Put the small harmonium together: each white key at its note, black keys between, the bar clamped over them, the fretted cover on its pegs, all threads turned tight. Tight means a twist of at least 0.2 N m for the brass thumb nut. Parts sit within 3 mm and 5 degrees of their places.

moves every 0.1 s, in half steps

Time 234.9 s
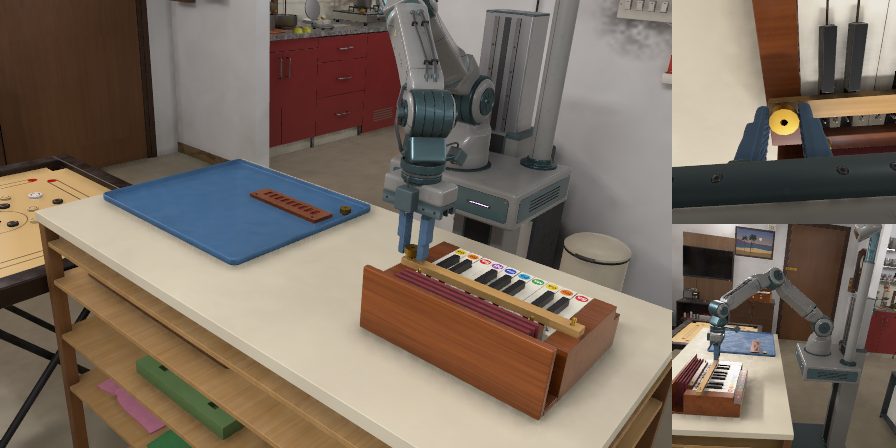C524 R538615482500600500573500432026e533520563

R500500500500572500500
R500500500498590499496
R500498500498594499500
R499498502500594500500
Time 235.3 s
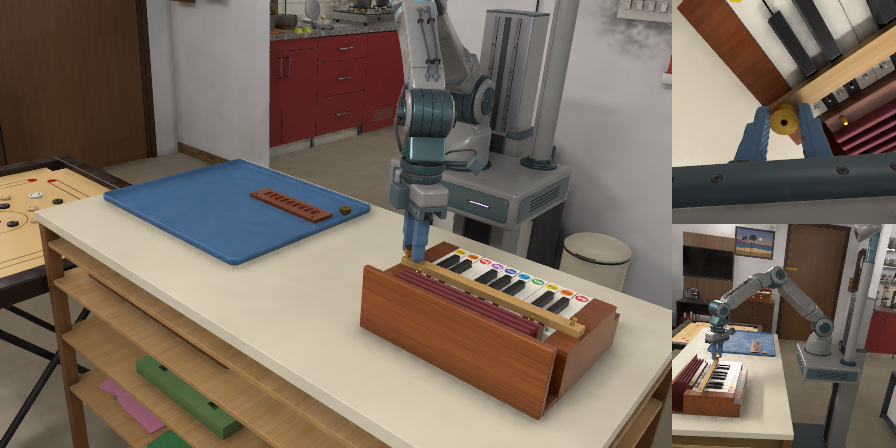C524 R538615482500600500521500402026e538518561

R499498502500594500500
R499498502500594500500
R499498502500596500500
R499498502500596500500
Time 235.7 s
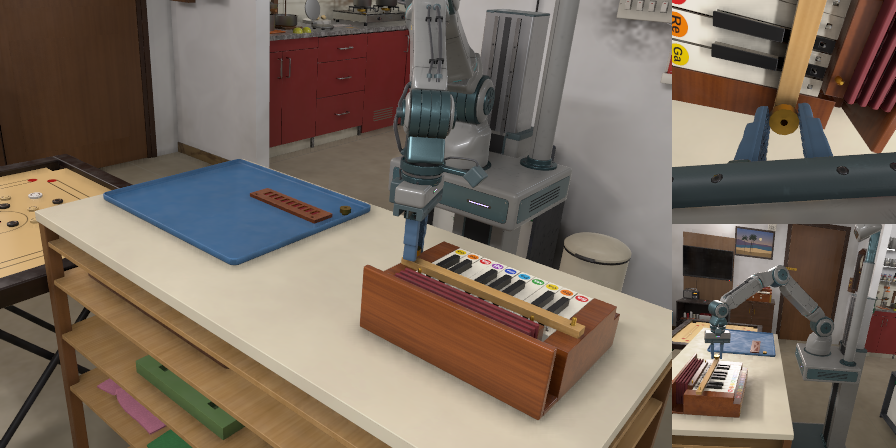C524 R538615481500600500452500413026e544516560

R499498502500594500500
R499496502498594499500
R499496502498596499500
R499496502500596500500
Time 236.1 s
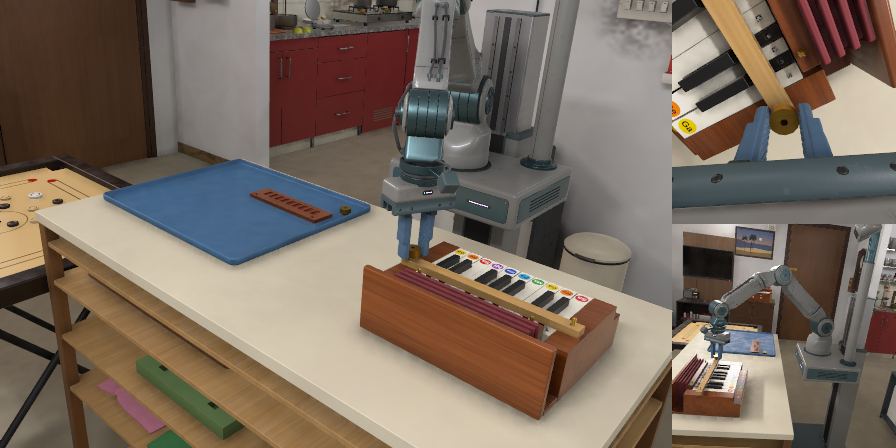C524 R538615481501600500406500466026e550514559

R501496503500594500500
R501496503500594500500
R502496501500594500500
R502496501500594500500
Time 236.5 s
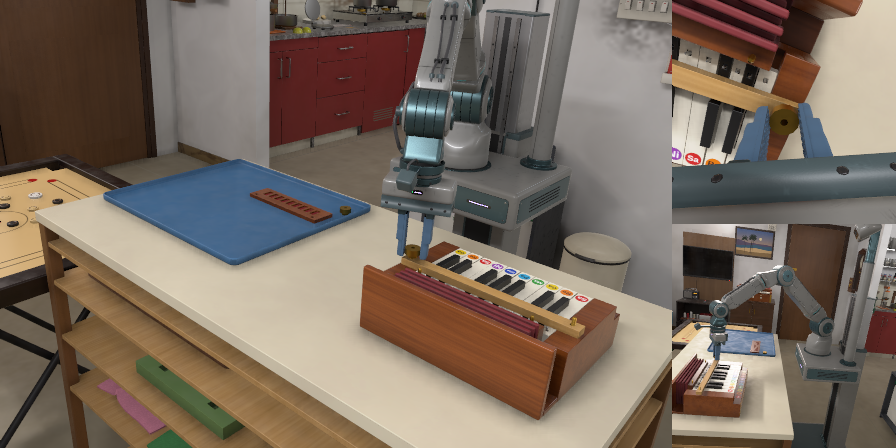C524 R537615481500600500407500536026e556514557

R502496501500594500500
R502496501498596499500
R502496501498596499500
R502496501498594499500
